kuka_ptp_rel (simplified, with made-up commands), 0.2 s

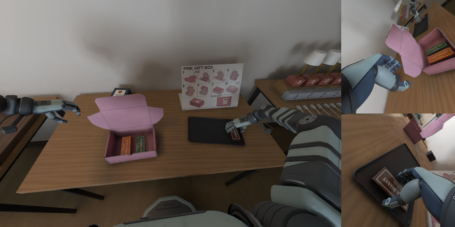R joints 103 52 14 56 -14 -64 -113, 480 -444 822, 1 0 -100, 17 99 0, 68, tips 14 -2 104, 18 79 106, 3 78 105, -10 79 102. L joints 156 60 9 86 16 -55 -100, 498 379 1054, 12 -18 -98, -49 85 -21, 44, tips 13 -11 104, 18 -68 105, 3 -68 105, -10 -69 102. Torso joints 726. Base. Camera 130 -7 1455, 65 -7 -76, -11 -99 0

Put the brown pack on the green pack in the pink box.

R: PTP_REL {A1 -1.38, A2 -0.11, A3 1.07, A4 -1.34, A5 -0.18, A6 -0.57, A7 0.16}
R: GRIP(61.9)
R: SET_thumb({thumb_x -0.1, thumb_y 3.4, thumb_z -0.3})
R: SET_index({index_x 0.0, index_y -3.2, index_z 0.0})
R: SET_middle({middle_x 0.0, middle_y -4.2, middle_z 0.0})
R: SET_ring({ring_x 0.0, ring_y -3.2, ring_z 0.0})
L: PTP_REL {A1 -0.48, A2 -0.20, A3 0.36, A4 -0.18, A5 -0.15, A6 0.02, A7 0.22}
L: GRIP(44.6)
